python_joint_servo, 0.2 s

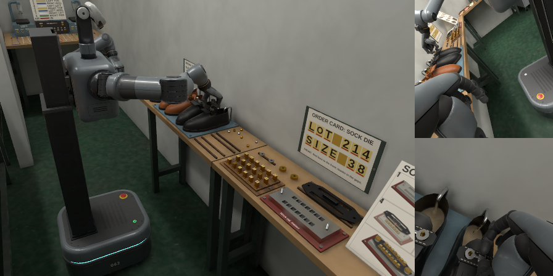R joints 77 77 -80 125 60 -66 84, 571 -163 865, -7 9 -99, 99 -13 -9, 1, tips 17 33 108, 25 55 109, 6 45 65, -13 42 58. L joints -43 54 61 129 120 -104 -67, 250 441 876, 2 0 -100, -21 98 0, 45, tips 17 -4 124, 27 -88 125, 6 -44 75, -13 -40 66. Torso joints 509. Base. Camera -140 -1425 1485, 42 77 -48, 88 -47 3
right.servo_j([1.350, 1.348, -1.391, 2.187, 1.048, -1.152, 1.461])
right.gripper.move(0.001)
right.move_thumb(0.017, 0.033, 0.108)
right.move_index(0.025, 0.055, 0.109)
right.move_middle(0.006, 0.045, 0.065)
right.move_ring(-0.013, 0.042, 0.058)
left.servo_j([-0.755, 0.951, 1.073, 2.255, 2.092, -1.817, -1.165])
left.gripper.move(0.045)
left.move_thumb(0.017, -0.004, 0.124)
left.move_index(0.027, -0.088, 0.125)
left.move_middle(0.006, -0.044, 0.075)
left.move_ring(-0.013, -0.040, 0.066)
torso.move(0.509)
base.move(0.000, 0.000, 0.000)

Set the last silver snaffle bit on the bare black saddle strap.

right.servo_j([1.350, 1.348, -1.391, 2.188, 1.047, -1.152, 1.462])
right.gripper.move(0.002)
right.move_thumb(0.017, 0.032, 0.108)
right.move_index(0.025, 0.056, 0.109)
right.move_middle(0.006, 0.044, 0.065)
left.move_middle(0.006, -0.044, 0.074)
left.move_ring(-0.013, -0.040, 0.067)
